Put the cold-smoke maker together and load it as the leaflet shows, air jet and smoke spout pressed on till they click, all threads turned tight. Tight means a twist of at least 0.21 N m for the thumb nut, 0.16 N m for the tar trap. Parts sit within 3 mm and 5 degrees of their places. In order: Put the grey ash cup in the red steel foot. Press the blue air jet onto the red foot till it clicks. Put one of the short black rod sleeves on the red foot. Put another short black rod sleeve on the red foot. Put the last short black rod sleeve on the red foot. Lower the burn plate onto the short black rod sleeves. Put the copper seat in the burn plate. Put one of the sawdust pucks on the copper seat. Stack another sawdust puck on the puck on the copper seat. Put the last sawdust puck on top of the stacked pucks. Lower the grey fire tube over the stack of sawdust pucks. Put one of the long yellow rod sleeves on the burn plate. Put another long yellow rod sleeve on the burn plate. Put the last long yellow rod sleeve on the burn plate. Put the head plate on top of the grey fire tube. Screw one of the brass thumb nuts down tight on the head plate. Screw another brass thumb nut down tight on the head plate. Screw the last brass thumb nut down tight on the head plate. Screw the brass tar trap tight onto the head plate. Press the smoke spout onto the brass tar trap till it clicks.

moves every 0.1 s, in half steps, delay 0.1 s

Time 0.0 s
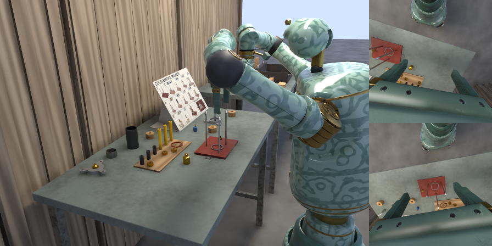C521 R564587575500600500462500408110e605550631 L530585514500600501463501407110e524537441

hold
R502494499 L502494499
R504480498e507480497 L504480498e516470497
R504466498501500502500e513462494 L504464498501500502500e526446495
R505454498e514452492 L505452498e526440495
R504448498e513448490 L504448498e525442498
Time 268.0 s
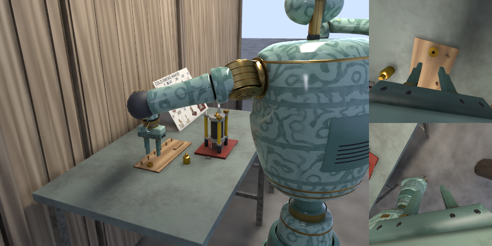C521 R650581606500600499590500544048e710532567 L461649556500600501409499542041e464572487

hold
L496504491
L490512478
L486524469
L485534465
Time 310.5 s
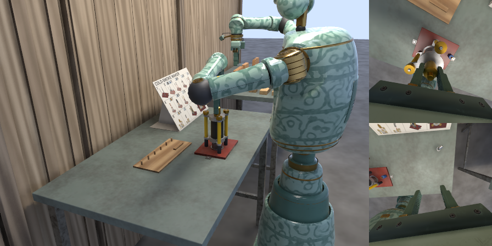C521 R571581687501600499529500596048e640532704 L533614586500600500542500591031e513574518

L500502500502602499500e511540504
L500502500500600500500
L500502500502600499500
L500502500502602499500e509524500
L500502500500600500500e504510500
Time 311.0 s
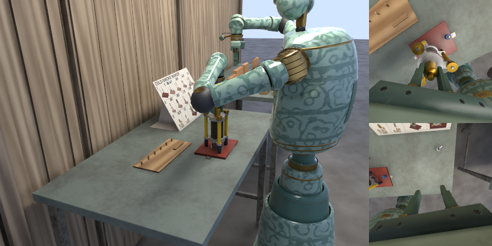C521 R571581687501600499529500596048e640532704 L533614586500600500596500526031e515580519

L499502498500600500500e502502499
L499502498500600500500
L499502498500600500500
L499502498500600500500
L500502500500594500500
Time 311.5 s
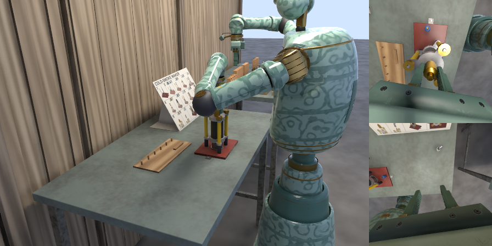C521 R571581687501600499529500596048e640532704 L533614586500600500578500437031e516584520

L498502501500556500500
L498502501500520500500
hold
hold
L498502501500500500510
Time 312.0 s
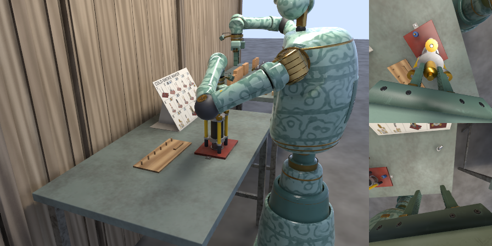C521 R571581686501600499529500596048e640532704 L533614586500600500542500409031e518587521

L498502501500500500508
L500500500500492500500
L501498497500454500500
L501498497500416500500
L502500499500398500500
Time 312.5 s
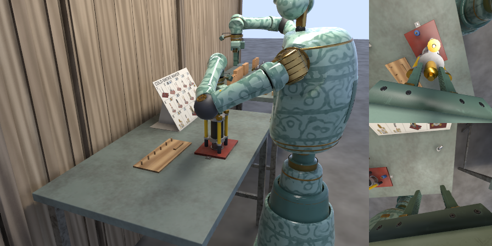C521 R571581687501600499529500596048e640532704 L533615586500600500555500417039e517586520

L500500500500394500500e489472494
L500498500500394500500
L502498499500396500500
L502498499500398500500
L499500498500396500500e493472494
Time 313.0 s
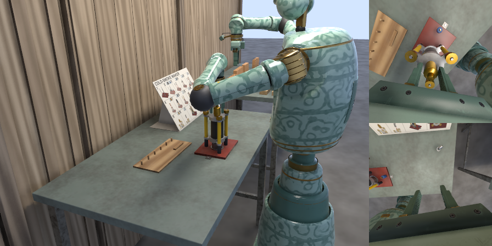C521 R571581687501600499529500596048e640532704 L533615586500600500600500501039e514576518

L499500498500394500500
L502500499500396500500
L502498499500396500500
L502498499500396500500e495474498
L502498499500398500500
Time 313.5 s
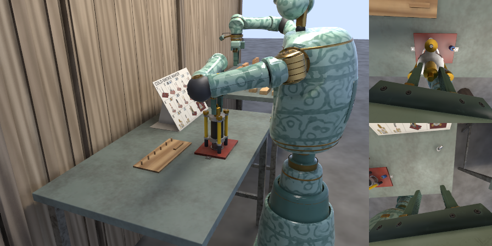C521 R571581687501600499529500596048e640532704 L533615586500600500553500585039e512567517

L499500498500396500500
L499498498500396500500
L500498500500396500500
L500498500500396500500
L500500500500396500500e499476503
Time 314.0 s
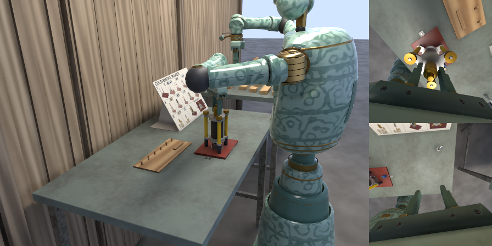C521 R571581687501600499529500596048e640532704 L533615586500600501448499586039e510557517

L502500499500396500500
L502498499500396500500
L500498500500396500500
L500500500499394498500
L502500499499394498500
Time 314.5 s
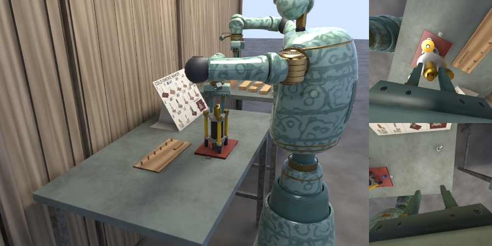C521 R571581687501600499529500596048e640532704 L533615586500600501400499503039e510549518

L502498499500396500500e502476504
L502498499500396500500
L499498498500396500500
L499498498500396500500
L502500499500404500500
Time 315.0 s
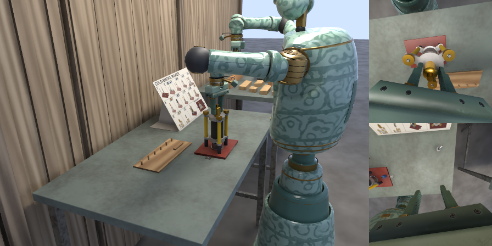C521 R571581687501600499529500596048e640532704 L533615586500600501437500423039e511543519

L502500499500440500500
L500498500
hold
L500498500500500500461
hold
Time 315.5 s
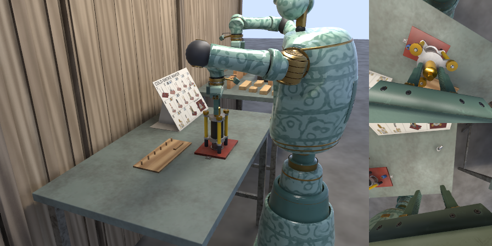C521 R571581687501600499529500596048e640532704 L533615586500600501478501402039e512539520

hold
L501500497
hold
hold
L501500497500546500500
L501500497500590500500
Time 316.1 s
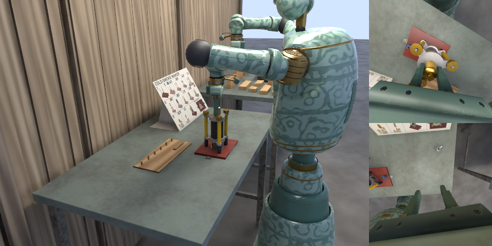C521 R571581687501600499529500596048e640532704 L533614586500600501478501402030e512539520

L501500497500602500500
L501500497500602500500e496538495
L501500497500602500500
L501500497500604500500
L501500497500604500500
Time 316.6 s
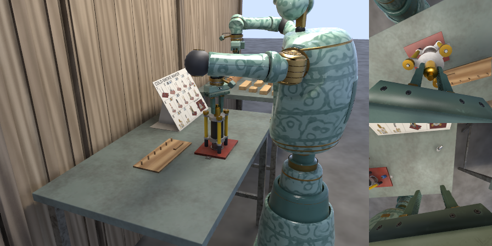C521 R571581687501600499529500596048e640533704 L533615587500600501405500468030e510549518

L499500498500602500500
L499500498500602500500
L498500496500604500500
L498500496500602500500
L499500498500602500500
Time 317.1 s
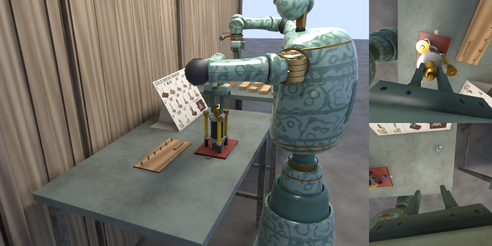C521 R571581687501600499529500596048e640533704 L533615586500600501416500553030e510555517

L499500498500604500500e503536497
L499500498500602500500
L497500499500602500500
L497500499500604500500
L497500499500602500500
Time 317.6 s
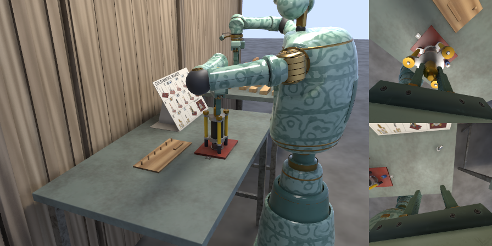C521 R571581687501600499529500596048e640532704 L533615586500600500508500600030e511564517

L497500499500602500500
L498500501502604499500e507538501
L498500501502604499500
L498500501502602499500
L498500501502602499500
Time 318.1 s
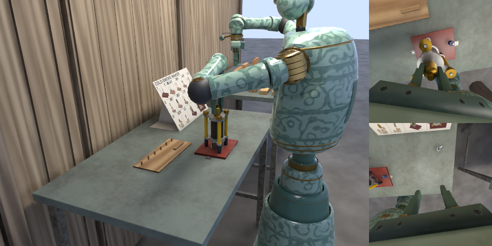C521 R571581687501600499529500596048e640532704 L533615586500600500583500556030e512571517

L498500501502604499500e511538504
L499500503502604499500
L501498502502602499500
L501498502502602499500e514536507
L501498502502602499500
